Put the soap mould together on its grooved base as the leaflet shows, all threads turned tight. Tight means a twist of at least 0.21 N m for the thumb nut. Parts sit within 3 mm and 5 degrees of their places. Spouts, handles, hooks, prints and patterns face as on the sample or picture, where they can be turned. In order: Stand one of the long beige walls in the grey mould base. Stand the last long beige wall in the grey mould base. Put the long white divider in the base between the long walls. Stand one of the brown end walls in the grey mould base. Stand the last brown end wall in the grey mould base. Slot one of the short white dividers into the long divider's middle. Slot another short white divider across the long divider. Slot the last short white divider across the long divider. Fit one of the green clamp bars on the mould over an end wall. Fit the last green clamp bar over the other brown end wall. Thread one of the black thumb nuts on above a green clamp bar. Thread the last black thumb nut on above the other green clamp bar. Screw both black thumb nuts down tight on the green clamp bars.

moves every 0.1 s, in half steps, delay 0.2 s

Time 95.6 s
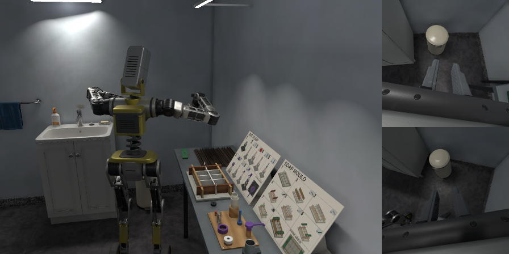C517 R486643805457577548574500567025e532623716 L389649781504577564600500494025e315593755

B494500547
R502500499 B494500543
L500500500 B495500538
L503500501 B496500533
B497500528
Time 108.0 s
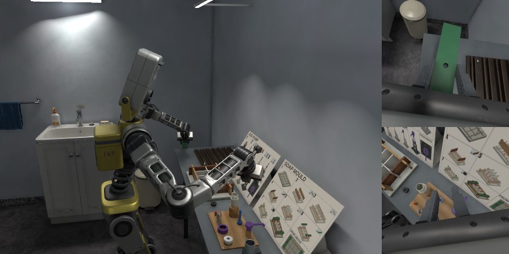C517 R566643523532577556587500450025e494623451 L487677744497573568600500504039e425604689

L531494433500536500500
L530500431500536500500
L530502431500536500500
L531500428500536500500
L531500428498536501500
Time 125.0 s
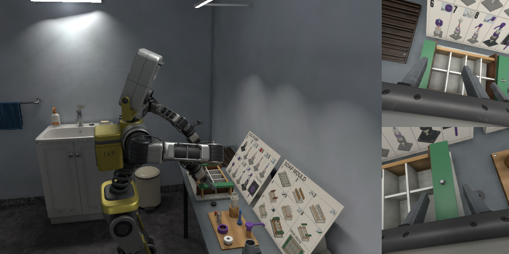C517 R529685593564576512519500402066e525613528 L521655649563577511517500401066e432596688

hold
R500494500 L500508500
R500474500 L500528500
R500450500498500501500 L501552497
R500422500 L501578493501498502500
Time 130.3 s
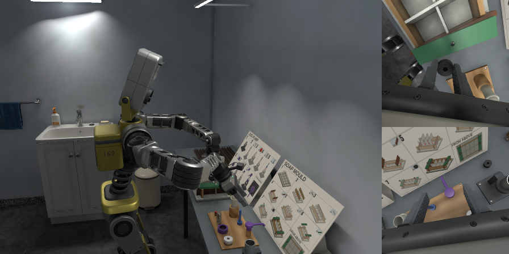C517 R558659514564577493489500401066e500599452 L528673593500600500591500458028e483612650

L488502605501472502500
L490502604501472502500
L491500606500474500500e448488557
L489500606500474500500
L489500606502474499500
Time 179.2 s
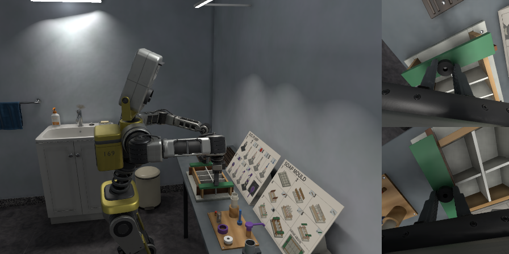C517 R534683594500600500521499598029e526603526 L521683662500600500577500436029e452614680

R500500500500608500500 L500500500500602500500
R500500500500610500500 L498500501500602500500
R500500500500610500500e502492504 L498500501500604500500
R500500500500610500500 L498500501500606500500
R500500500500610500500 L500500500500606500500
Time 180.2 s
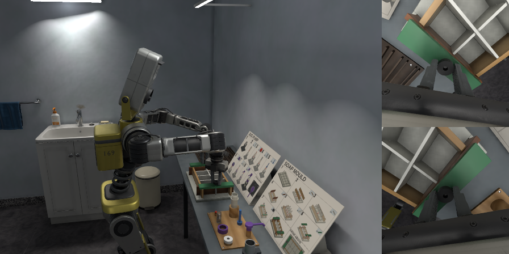C517 R534683594501600500578500437030e526600528 L521683662500600500413500451029e453613680

R500500500500612500500 L502500499500608500500e506490499
R500500500500614500500 L500500500500608500500
R500500500500612500500 L500500500500606500500
R502500499500612500500e498488505 L500500500500606500500
R500500500500612500500 L500500500500606500500
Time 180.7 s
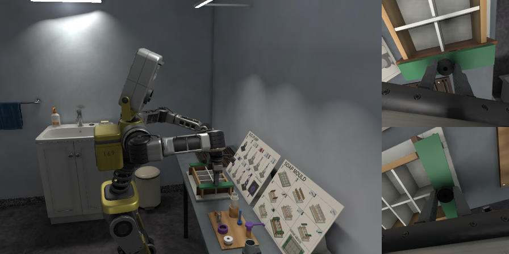C517 R534683594500600500486500401030e525599528 L521683662500600500410500545029e453611680

R500500500500612500500 L500500500500606500500
R500500500501614502500 L500502500500606500500
R500500500500612500500 L500502500500606500500
R502500499500588500500 L498502501500584500500
R500500500500544500500 L498500501500542500500
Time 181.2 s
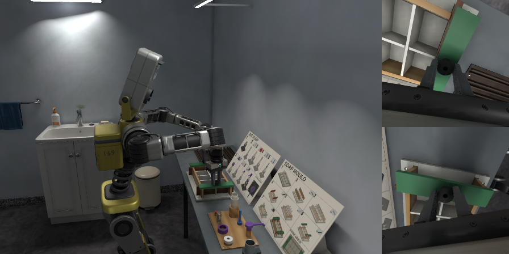C517 R534683594500600500413500451030e525597530 L521683662500600500476500597030e453611680

hold
R500500500500502500500
hold
R500500500500502500528 L500500500500504500528
hold
hold
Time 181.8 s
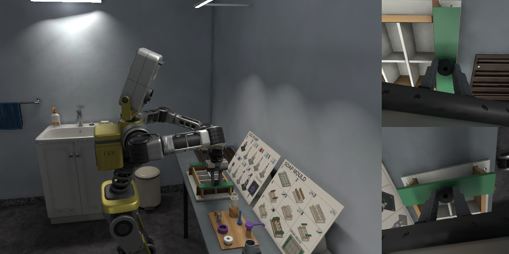C517 R534683594500600500402500479037e525596530 L521683662500600499504501600039e453611680

hold
R500494500 L500494500502500499500
R500486500501498497500 L500484500501498497500
R500474500 L498474501502498495500
R497468499502498495500e497468495 L496468502503498492500
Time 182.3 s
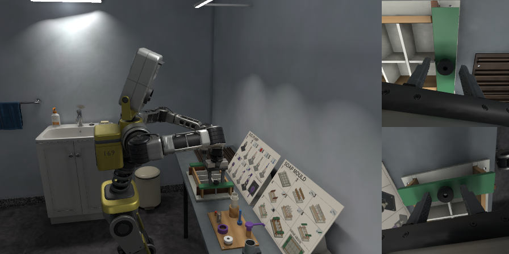C517 R534682594501600500402501478056e525595530 L521681662501600500504500600056e452610681

R496462496501496493500 L493464504503496487500
R492460493503494492500 L487460505504494485500
R487458491504494489500 L480456505504494482500
R482456487503494487500 L474454506504494478500
R476458488503492487500e477424498 L466458508506492477500
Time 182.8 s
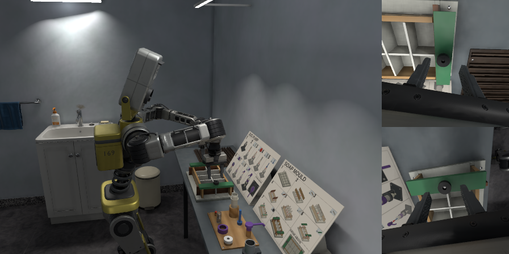C517 R532672593507600502403507475056e524587527 L518672663512599503501497600056e446607684

R470462486503492487500e446382530 L460462509506492477500
R470464481503492487500e420368545 L456464511506494477500
R470466477503492487500e405382546 L451466514505494475500
R469468475503492487500e401404543 L448468513504492478500
R468472476503494487500e403426538 L447472511505492479500
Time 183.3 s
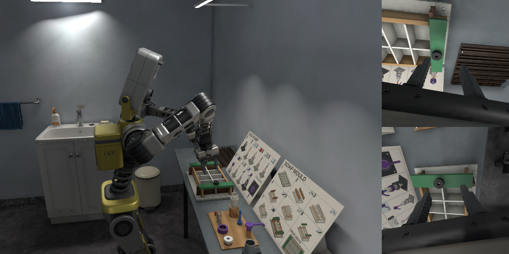C517 R525662589519598506407520469056e513562531 L508661666533594510493492599056e427604689

R469478480502494490500e411446532 L451478509503494480500
R473484482501496493500e426462526 L457484508504496485500
R481488485501496493500e446474518 L470488506504496489500
Re473488509 L486494503502498495500
R497500499 L496500502
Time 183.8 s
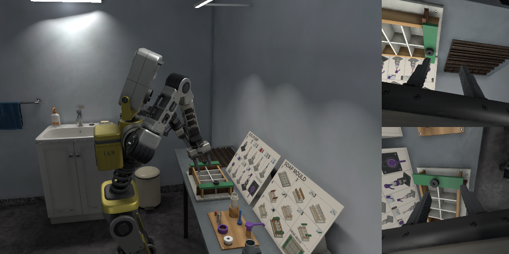C517 R517655582529595509412531464056e486542541 L495654669550585517485490598056e401602688

hold
hold
hold
hold
hold
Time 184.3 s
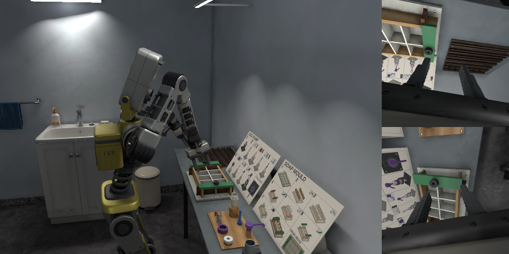C517 R517655582529595510412531464056e485542542 L494654669550585517484490598056e400602688

hold
hold
hold
hold
hold
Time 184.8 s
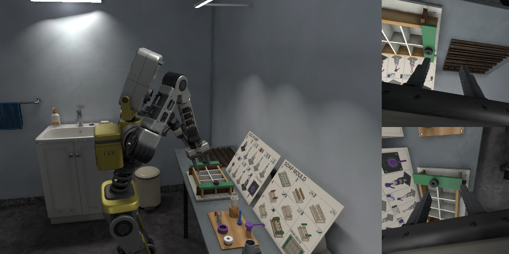C517 R517655582529595510412531463056e485542542 L494654669550585517484490598056e400602688

done
